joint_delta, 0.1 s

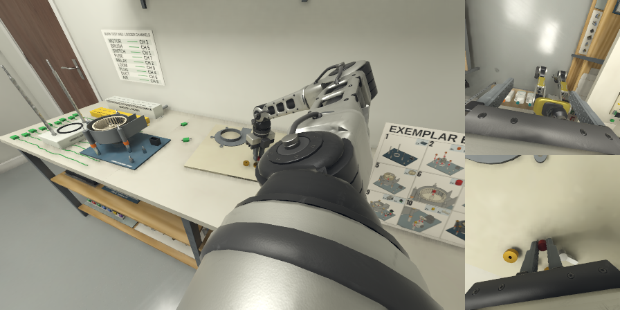R joints 59 105 -94 81 -74 58 10, 205 -652 26, 0 0 -100, -63 -77 0, 17. L joints 156 40 -110 104 -37 103 -119, 299 164 442, 0 0 -100, 0 -100 0, 110. Torso joints 401. Base. Head -66 38. Camera 75 -79 487, 32 -72 -61, -91 -41 0

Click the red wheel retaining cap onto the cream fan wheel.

R534509491507484521505483 L500502500503499498501500 T501 B500500500 E500500
